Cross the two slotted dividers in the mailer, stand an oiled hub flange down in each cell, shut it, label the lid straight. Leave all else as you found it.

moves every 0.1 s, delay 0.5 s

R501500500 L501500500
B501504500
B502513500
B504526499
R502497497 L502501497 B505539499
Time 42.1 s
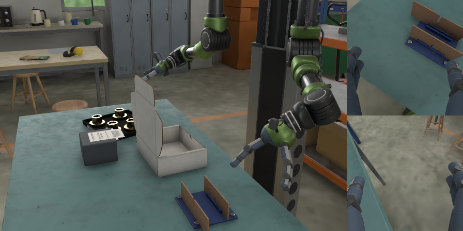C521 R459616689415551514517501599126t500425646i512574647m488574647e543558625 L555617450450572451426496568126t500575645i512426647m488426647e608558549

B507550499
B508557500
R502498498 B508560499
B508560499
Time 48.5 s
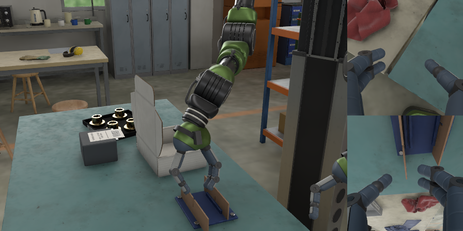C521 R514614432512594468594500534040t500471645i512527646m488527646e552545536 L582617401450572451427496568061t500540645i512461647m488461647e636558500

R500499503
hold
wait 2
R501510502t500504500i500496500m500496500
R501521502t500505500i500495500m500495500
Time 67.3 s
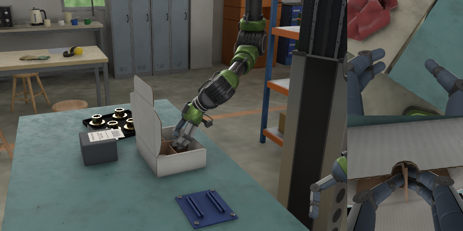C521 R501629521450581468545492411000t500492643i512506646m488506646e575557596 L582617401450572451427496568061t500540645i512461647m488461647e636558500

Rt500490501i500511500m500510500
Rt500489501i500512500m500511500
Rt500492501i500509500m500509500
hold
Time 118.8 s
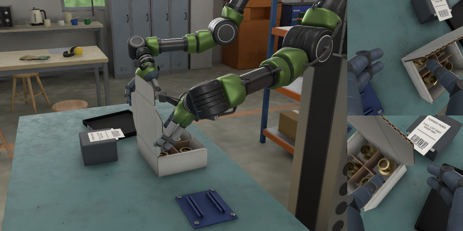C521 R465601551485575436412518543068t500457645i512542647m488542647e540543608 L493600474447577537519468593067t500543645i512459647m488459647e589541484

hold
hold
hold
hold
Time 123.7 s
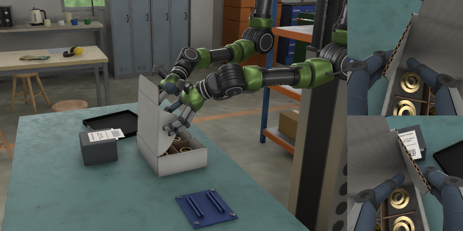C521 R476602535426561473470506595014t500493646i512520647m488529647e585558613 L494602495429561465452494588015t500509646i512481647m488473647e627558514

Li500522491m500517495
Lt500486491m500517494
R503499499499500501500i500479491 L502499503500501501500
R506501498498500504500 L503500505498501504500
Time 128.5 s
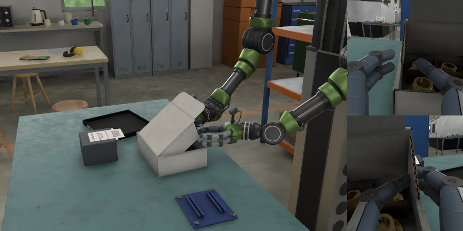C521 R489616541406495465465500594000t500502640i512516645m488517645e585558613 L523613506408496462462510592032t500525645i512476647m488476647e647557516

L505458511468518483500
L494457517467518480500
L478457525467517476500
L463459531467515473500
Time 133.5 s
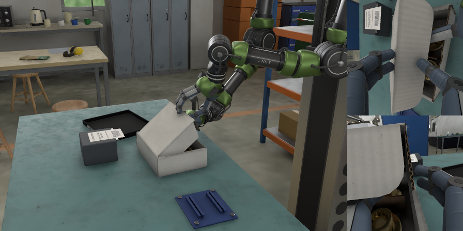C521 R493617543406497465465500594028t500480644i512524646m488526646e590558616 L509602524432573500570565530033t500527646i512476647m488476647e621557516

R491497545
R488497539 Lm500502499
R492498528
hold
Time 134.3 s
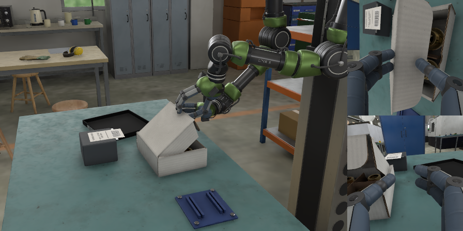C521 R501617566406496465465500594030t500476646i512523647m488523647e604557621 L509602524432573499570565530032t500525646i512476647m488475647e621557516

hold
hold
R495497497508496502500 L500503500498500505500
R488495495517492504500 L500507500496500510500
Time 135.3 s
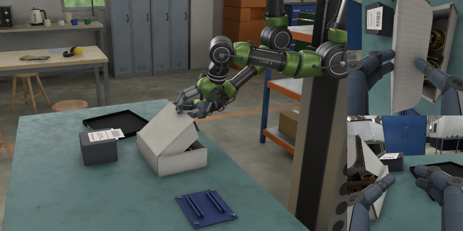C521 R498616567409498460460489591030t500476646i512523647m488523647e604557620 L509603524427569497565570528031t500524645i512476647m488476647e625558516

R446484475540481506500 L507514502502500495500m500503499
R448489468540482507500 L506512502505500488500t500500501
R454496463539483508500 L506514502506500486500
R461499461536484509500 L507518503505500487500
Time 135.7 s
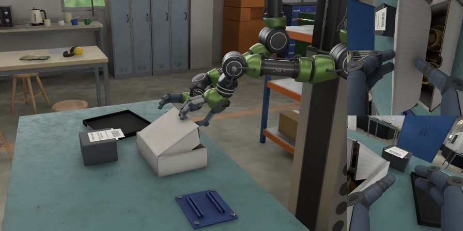C521 R488612563419511443446449567030t500476646i512523647m488523647e598558618 L512612526416554493551583522030t500523645i512476647m488476647e635558515

R471501467530487508500 L507520502504500490500t500501500
R481500475522490506500 L506519502503500493500
R490500486513494504500 L504516501502500496500
L503512501
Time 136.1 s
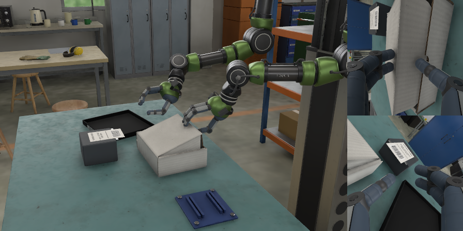C521 R470608554431533436442422523030t500476646i512523647m488523647e577557613 L514617526420560494557579524031t500525645i512476647m488476647e633558515

L502507501
hold
L501501500m500505499
L501501500
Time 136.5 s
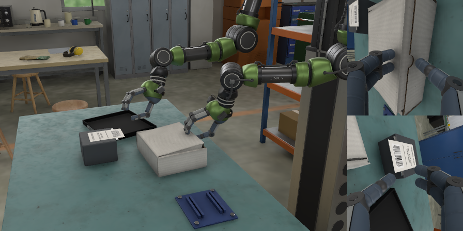C521 R460609543437548439449415487030t500476646i512523647m488523647e565554606 L516624527427568497565571528032t500525646i512476647m488475647e630558515

Lm500506499
hold
R500504499499500503500t500505500i500495500m500495500 L503493501t500495500i500505500m500501500
R499514497496499509500 L506482502501499499500
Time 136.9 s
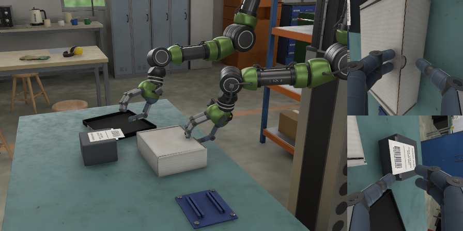C521 R459609542437549440450415483030t500476646i512523647m488523647e564554606 L516626527428569497566570528033t500525646i512476647m488474647e629558515

R499525494493498516500t500505500i500495500m500495500 L507473503506492498500t500495500i500505500m500499500
R498533492490497523500t500505500i500495500m500495500 L505473502513480496500t500495500i500505500
R495532490490498523500t500505500i500495500m500495500 L502478500520469493500t500497499i500502499m500503499
R491524487493499517500t500505500i500495500m500495500 L499485499524464492500t500495498i500504499m500507499
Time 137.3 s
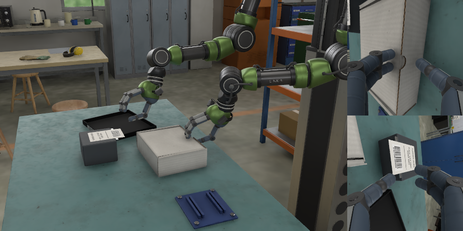C521 R459609542437548440450415484028t500477646i512522647m488522647e564554606 L516626527428569497566570528030t500524646i512477647m488476647e630558515

R487514485496500510500t500505500i500495500m500495500 L496491497526462491500t500498500i500502500m500505500
R486506484t500505500i500495500m500495500 L493493494526461492500m500504501
R490501487500500502500t500505500i500495500m500495500 L490494490526461491500m500504501
R495499492t500505500i500494500m500495500 L487492486526461491500m500505500
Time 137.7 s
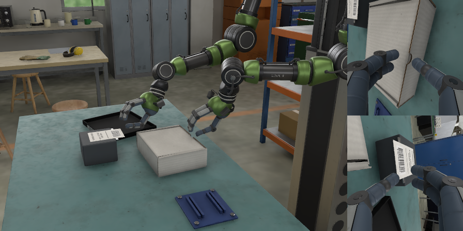C521 R457619539430527434471405492015t500484646i512516647m488516647e565554606 L518618528432573493561562549021t500518645i512483646m488476646e631558515

Rt500505500i500494500m500495500 L483492481526461491500t500497499i500502499m500502499
Rt500502499i500499499m500499499 L478492476525460492500t500499500i500500501m500502500
Rt500504497i500498498m500496498 L474491472525460492500t500501500i500499500
Rt500507496i500496497m500494497 L471491469525461492500i500499500
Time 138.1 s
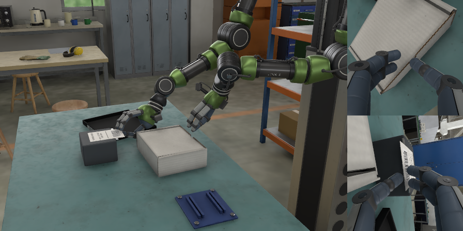C521 R452622533428518433479402496003t500490646i512510647m488510647e557551601 L516615526445582488534536587016t500516645i512485646m488481647e628558515

Rt500507496i500494497m500493497 L470491467526461491500t500501500
Rt500507497 L470491467526461491500
Ri500495498 L471490468525461492500
L471490469524462492500
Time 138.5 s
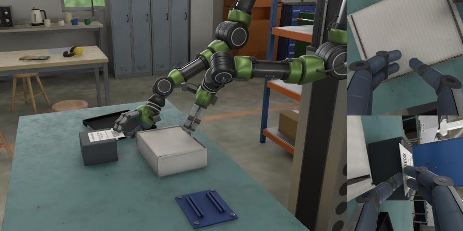C521 R452622533428518433480402495000t500492645i512507647m488509647e556550601 L509613518459591492490505599013t500515645i512485647m488485647e620557514

L475491473521467493500
L480493478516474495500
L487495486511483497500
L494497493
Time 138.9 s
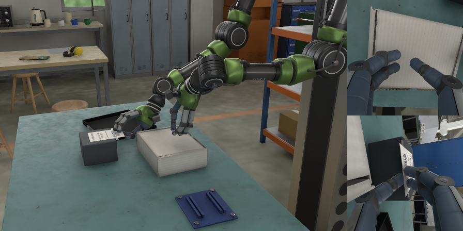C521 R452622533428518433480402495000t500493645i512506646m488508646e556551601 L499610507470595504446479581014t500516645i512485646m488485647e609555510

hold
L501499500500499500500
hold
hold
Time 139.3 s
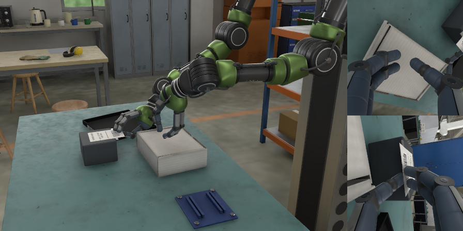C521 R452622533428518433479402495000t500493645i512506646m488508646e556551601 L491608499474595516421470553014t500516645i512485646m488485647e603553506

R500487500
R499474499
R498462499
R501457499
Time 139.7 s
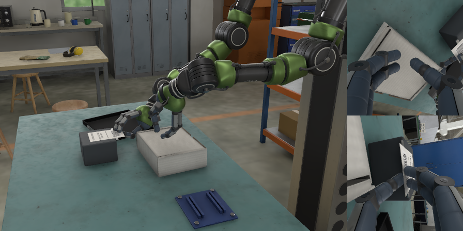C521 R452622533428518433480402495000t500493645i512506646m488508646e556551601 L490607499474595517419469550014t500516645i512485646m488485647e602552506

R516455499t500504498
R535457499500500501500
R555467502499501501500
R568479503499502500500
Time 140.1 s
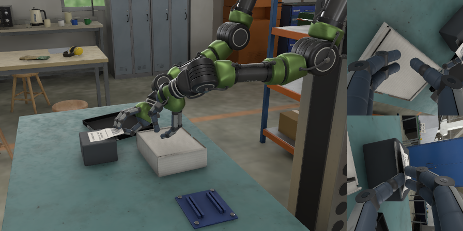C521 R451616532428519433479402495000t500495644i512506646m488505645e560552602 L490607499474595517419469550014t500516645i512485646m488485647e602552506

R575495497499500499500
R577506489499497500500
R572512484499495501500
R564513484500494501500
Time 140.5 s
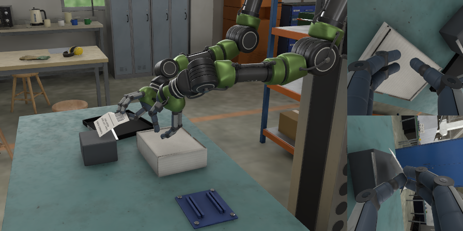C521 R461602532428519433479402495000t500495644i512505646m488505645e573556608 L490607499474595517419469550014t500516645i512485646m488485647e602552506

R551510486500495501500
R537507490500496500500
R522503495
R510501498
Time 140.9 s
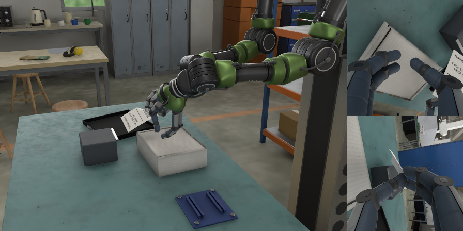C521 R486602530429519432479402495000t500495644i512505646m488505645e591558617 L490607499474595517419469550014t500516645i512485646m488485647e602552506

hold
hold
hold
hold
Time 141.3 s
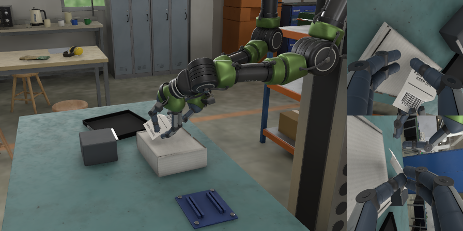C521 R501605526432519429479402494000t500495644i512505646m488505645e597558622 L490607499474595517419469550014t500516645i512485646m488485647e602552505

R501501500496501499500
R501504500491502497500
R502507500486504494500
R502508500483505493500
R503509499482506492500
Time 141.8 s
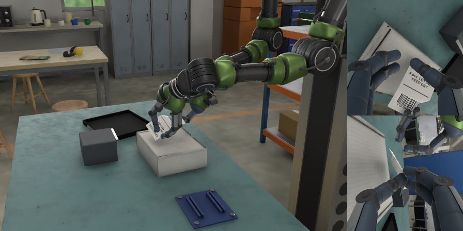C521 R501605526433519429479402494000t500495644i512505646m488505645e597558623 L490607499474595517419469550014t500516645i512485646m488485647e602552505

R502510500482506492500 L501500502
R502510500484505492500 L498502511
R502511501487504492500 L495506522
R502511501493503490500 L491508531
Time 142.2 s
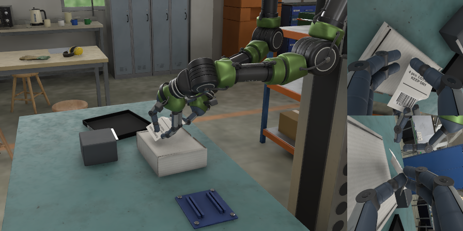C521 R502607526431513429474404508000t500495644i512505646m488505645e597558623 L490607499474595517419469550014t500516645i512485646m488485647e602552506

R503511501499502488500 L490509535
R504510501504501485500 L490510536
R505508502507500484500 L491511533
R505506502507500486500 L494513523
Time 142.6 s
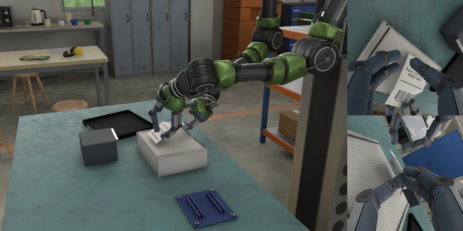C521 R502610525427507432466410528000t500495644i512505646m488505645e596558622 L489608502474595517419469550014t500516645i512485646m488485647e602552506

R504504502505500489500 L497515513
R503503501503500493500 L500516505
L501515501
L501514500
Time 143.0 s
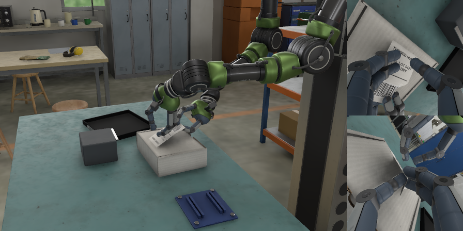C521 R503615526428520433452417527000t500495644i512505646m488505645e596558621 L486612513474595516419469550014t500516645i512485646m488485647e599552509

L501512500
R501499500 L501508500
hold
Ri500495498 Li500499501
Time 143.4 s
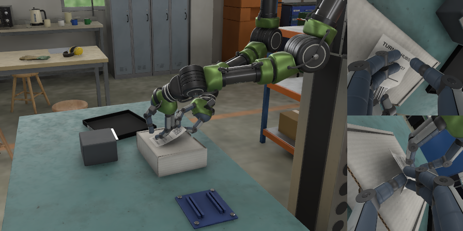C521 R504616526431530435444421524000t500495644i512505646m488505645e595558621 L485618517474595516419469550014t500516645i512485646m488485647e597551510

Li500498502m500497501
L501503501i500497502
Lm500496501
R501499501t500502499i500498499m500498499 Li500496502
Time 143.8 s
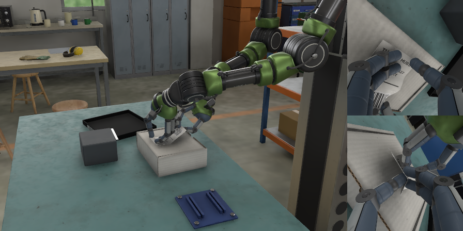C521 R504616526431530435444421523000t500495644i512505646m488505645e595558620 L485620517474595516419469550012t500516645i512487645m488487646e596551510

R500497501501500499500t500501500i500499500m500499500 Lm500495502
R499497501501500497500t500499500i500502500m500502500 Li500495503
R499497502502500496500t500497500i500503500m500503500
R499498502502500495500t500496500i500504500m500504500 Li500494503m500495502
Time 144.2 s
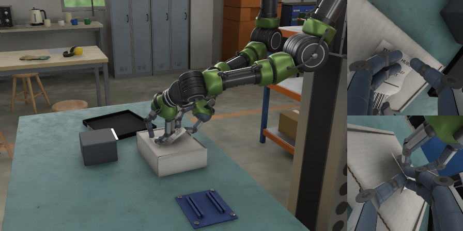C521 R504616526431530435443421523000t500495644i512505646m488505645e595558620 L484620517473595516419469550012t500516645i512487645m488487646e596551510

R499499502503500494500t500494500i500506500m500506500 Lm500495502
R498500502503500493500t500493501i500506501m500505501 Li500494503m500494502
R499502501503500492500t500493501m500504501 Li500493503
R499503501503500492500t500494501m500503501
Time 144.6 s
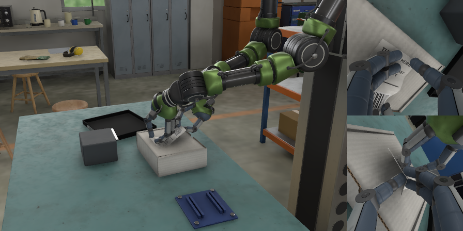C521 R504616526432533435441422522000t500493644i512507646m488507645e594558620 L484620517473595516419469550012t500516645i512487646m488486646e596551510

R500504500503500492500t500495500 Li500493503m500494502
R500505500503500492500i500501500 L502502500i500493503
R501505499503500493500 L503498500i500493503
R500503499502500495500t500499501 L506496502i500493503m500495503
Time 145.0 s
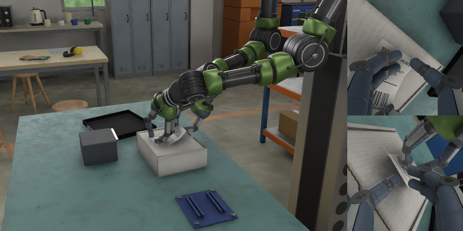C521 R503616527434540436435426520010t500485645i512513646m488512646e593558619 L484620517473595516419469550013t500516645i512487646m488486646e596551510

L511494504i500493502m500496502
Rt500500501 L515496506
Rt500500501 L517499506i500498500m500501499
L513504505i500504498m500504498
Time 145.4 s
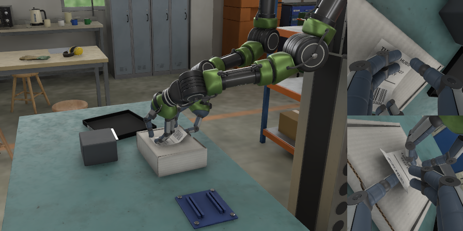C521 R503618528439549438429432517015t500482645i512514647m488514646e591558617 L484620517473595516419469550014t500516645i512485647m488484647e596551510

Rt500500501 L509508503i500505498
L504509502i500505498
Rt500500501 L502507501
Rt500501500
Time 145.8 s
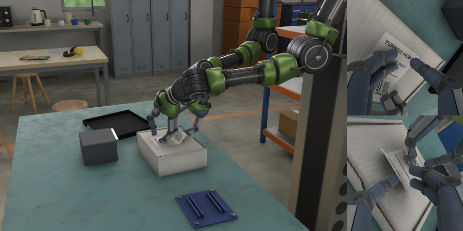C521 R503618527440551438427433517014t500483646i512514646m488514646e590558616 L488619518474595516419469550019t500516645i512479649m488481648e601553511

R501500500 Li500499501
hold
Li500497502
Rt500500499 Lm500497502
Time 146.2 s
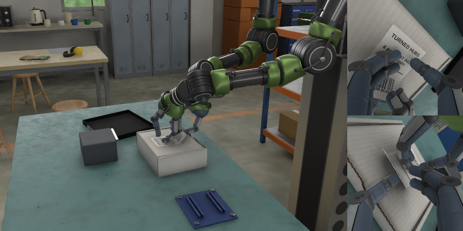C521 R503618527440551438427433517013t500484646i512514646m488514646e590558616 L490620519473595516419469550012t500516645i512487645m488486646e603553511

Li500496502
R500500500t500500499 Li500496502m500496502
Li500495502
Li500495503m500496502
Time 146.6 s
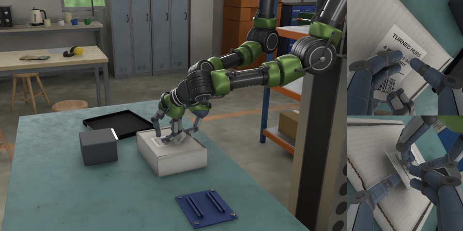C521 R503618527440551438427433517012t500485646i512514646m488514646e590558616 L490621519474595516419469550012t500516645i512488645m488487645e603553511

Li500494503m500495503
L501504501
Li500494503
Li500494503m500495502
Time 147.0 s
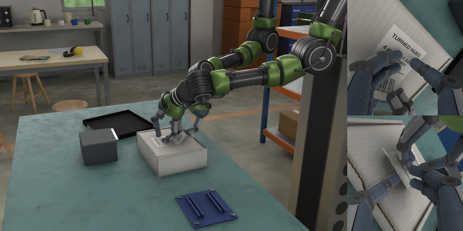C521 R503618527440551438427433517013t500484645i512514646m488514646e590558616 L490621519474595516419469550012t500516645i512487645m488487646e603553511

Li500493503
R501500501
R502500501t500501500 Lm500494502
R503499502 Li500492503
R503499502
R503499502 Li500492503
R504499502 Li500492503
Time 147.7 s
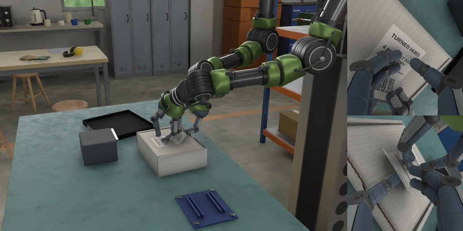C521 R503618527440551438427433517013t500484645i512514646m488514646e590558616 L490620519473595516419469550013t500516645i512487646m488486646e603553511

Lm500494502
R503499501 Li500491503
R503499501
R503500501
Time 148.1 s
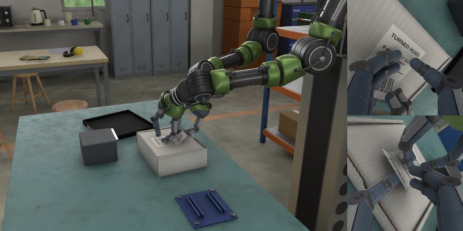C521 R504618528440551438427433517013t500484645i512514646m488514646e591558617 L490620519473595516419469550013t500516645i512486646m488486647e603553511

R503500501 Li500491503
R503500501 Lm500494502
R503499501
R503499501 Li500490503
